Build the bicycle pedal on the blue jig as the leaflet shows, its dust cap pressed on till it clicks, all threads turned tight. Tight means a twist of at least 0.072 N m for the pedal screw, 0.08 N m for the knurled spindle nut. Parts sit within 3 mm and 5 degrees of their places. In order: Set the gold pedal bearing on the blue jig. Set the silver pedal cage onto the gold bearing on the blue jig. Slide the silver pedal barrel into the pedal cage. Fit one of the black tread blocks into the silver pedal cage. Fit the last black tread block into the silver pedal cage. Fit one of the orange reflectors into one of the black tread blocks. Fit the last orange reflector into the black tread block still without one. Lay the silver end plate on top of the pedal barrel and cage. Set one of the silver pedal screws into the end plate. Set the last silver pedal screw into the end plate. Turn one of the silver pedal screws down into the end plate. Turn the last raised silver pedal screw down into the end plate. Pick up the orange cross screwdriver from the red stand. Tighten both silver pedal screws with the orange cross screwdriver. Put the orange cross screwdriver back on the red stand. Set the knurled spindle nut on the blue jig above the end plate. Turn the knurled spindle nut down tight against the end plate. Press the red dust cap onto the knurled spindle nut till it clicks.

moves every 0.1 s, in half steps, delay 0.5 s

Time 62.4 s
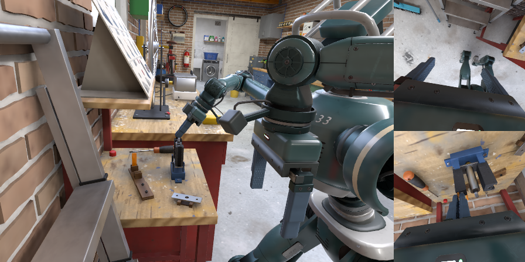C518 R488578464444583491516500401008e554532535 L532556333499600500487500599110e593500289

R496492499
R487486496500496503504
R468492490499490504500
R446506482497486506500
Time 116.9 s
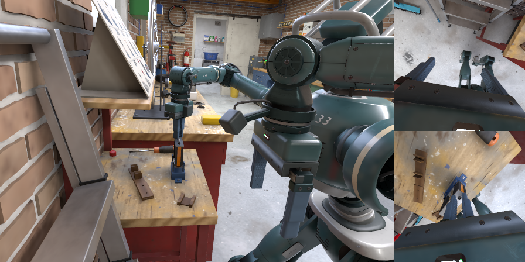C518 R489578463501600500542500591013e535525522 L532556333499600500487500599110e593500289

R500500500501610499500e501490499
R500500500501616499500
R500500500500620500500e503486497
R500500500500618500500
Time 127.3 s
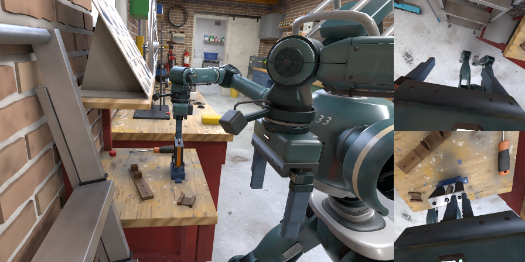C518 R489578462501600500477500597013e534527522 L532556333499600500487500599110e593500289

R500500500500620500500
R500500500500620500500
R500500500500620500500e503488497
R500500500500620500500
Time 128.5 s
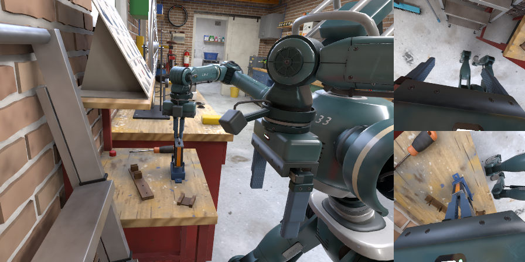C518 R489578463501600500597499477008e536522521 L532556333499600500487500599110e593500289

R500500500500382500500e496510501
R500500500500380500500
R500500500500380500500
R500500500500382500500e497508500
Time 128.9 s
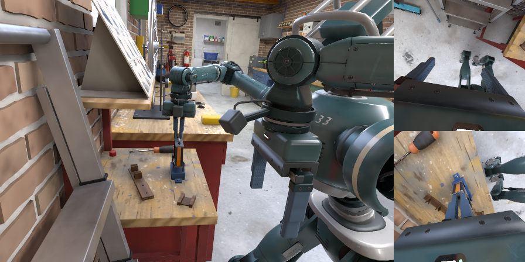C518 R489578463501600500600499504009e535523521 L532556333499600500487500599110e593500289

R500500500500380500500
R500500500500380500500e500502500
R500500500500390500500
R500500500500428500500
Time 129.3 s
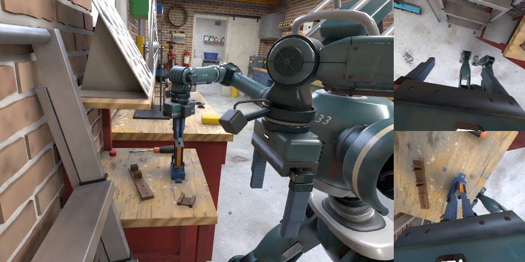C518 R489578463501600500561500579013e535525522 L532556333499600500487500599110e593500289

hold
hold
hold
R500500500500550500488
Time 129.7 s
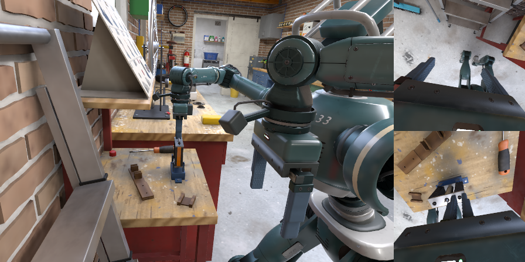C518 R489578463501600500478500597013e534526522 L532556333499600500487500599110e593500289

R500500500500598500500
R500500500500616500500e503486497
R500500500500618500500
R500498500500620500500
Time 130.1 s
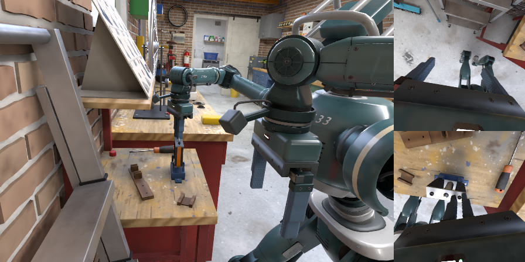C518 R489578463501600500448500586013e534527522 L532556333499600500487500599110e593500289

R500498500500618500500
R500498500500620500500e501486496
R500498500500620500500
R500498500500618500500
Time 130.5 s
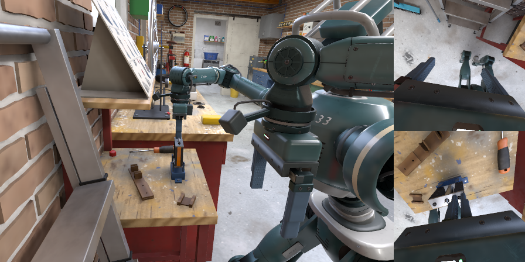C518 R489578463501600500503500600008e534526522 L532556333499600500487500599110e593500289

R500498500500618500500e503488497
R500498500500620500500
R500498500500602500510
R500498500500522500505
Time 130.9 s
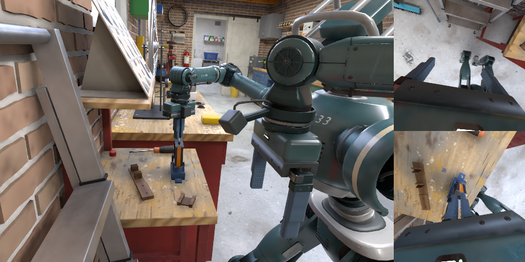C518 R489578463501600500579499561008e535524521 L532556333499600500487500599110e593500289

R500498500500434500500e499500499
R500502500500390500500
R500502500500380500500
R501502501500380500500
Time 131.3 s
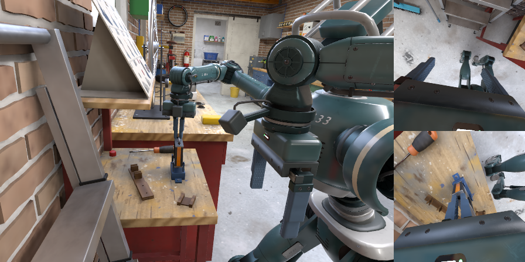C518 R489578463501600500598499478008e535522521 L532556333499600500487500599110e593500289

R500500500500380500500e497506500
R500500500500380500500
R500500500500380500500
R500500500500380500500e497508500
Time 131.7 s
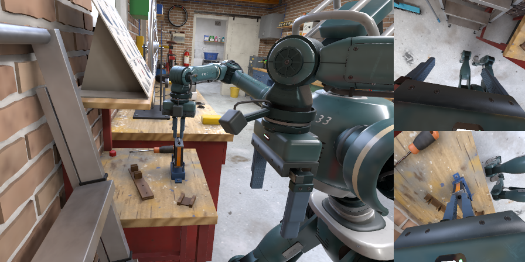C518 R489578462501600500600499503013e535522521 L532556333499600500487500599110e593500289

R500500500500380500500
R501500499500382500500
R500500500500398500487e499506501
R500500500500478500500
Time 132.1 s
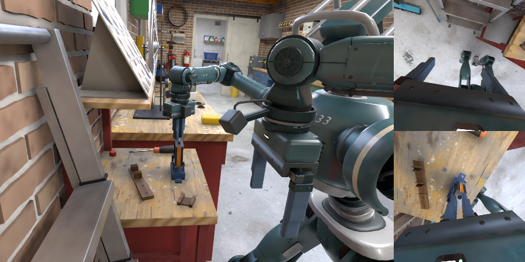C518 R489578463501600500561500579013e535524522 L532556333499600500487500599110e593500289

R500500500500566500500
R500500500500610500500e503488497
R500500500500610500500
R500500500500570500500
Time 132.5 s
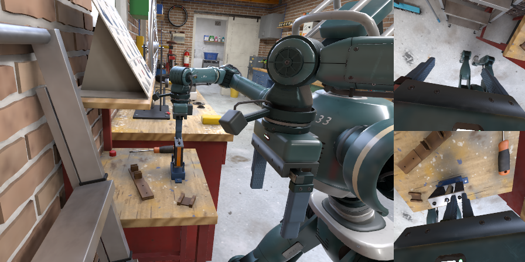C518 R489578462501600500477500597013e534527522 L532556333499600500487500599110e593500289

R500500500500526500500
hold
hold
R500498500500500500514
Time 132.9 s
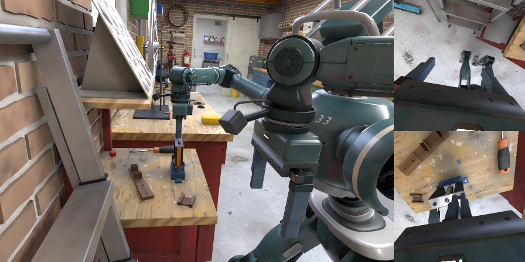C518 R489578463501600500503500600008e534526522 L532556333499600500487500599110e593500289

hold
hold
hold
hold
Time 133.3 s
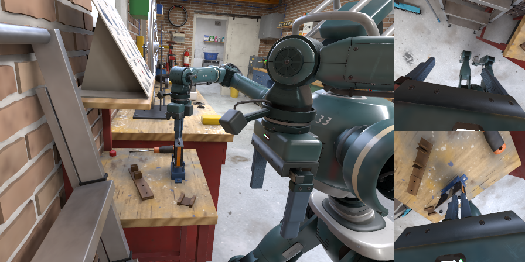C518 R489578463501600500533500594007e535525522 L532556333499600500487500599110e593500289

hold
R500502500500450500492
R500502500501402501500
R500502500500384500500e499506501
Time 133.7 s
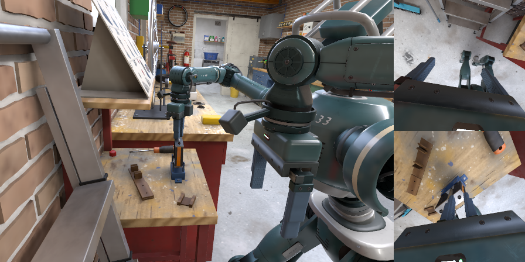C518 R489578463501600500533500594021e535525522 L532556333499600500487500599110e593500289

R500500500500398500487
R500500500500478500500
R500500500500566500500
R500500500500610500500e503486497
R500500500500618500500
